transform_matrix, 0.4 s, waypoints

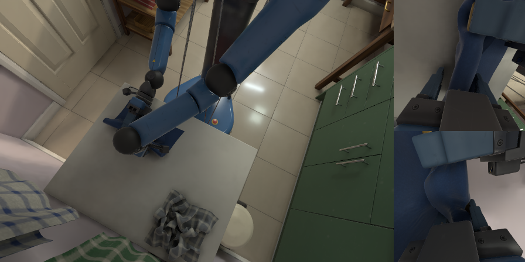R 508 -150 828, 97 -1 -25, 25 0 97, 42. L 512 -49 814, -24 -1 -97, -97 0 24, 66. Base. Camera 605 140 1521, -30 -6 -95, -45 89 8
right matrix: 0.006 0.248 0.969 0.508 1.000 -0.004 -0.005 -0.150 0.003 0.969 -0.248 0.828; gripper: 0.042
left matrix: -0.001 -0.971 -0.237 0.512 -1.000 0.003 -0.010 -0.049 0.010 0.237 -0.971 0.814; gripper: 0.066
base: 0.000 0.000 0.000

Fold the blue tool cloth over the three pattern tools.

right matrix: 0.006 0.247 0.969 0.508 1.000 -0.005 -0.005 -0.150 0.004 0.969 -0.247 0.829; gripper: 0.037
left matrix: 0.040 -0.970 -0.240 0.513 -0.987 -0.001 -0.160 -0.068 0.155 0.244 -0.957 0.822
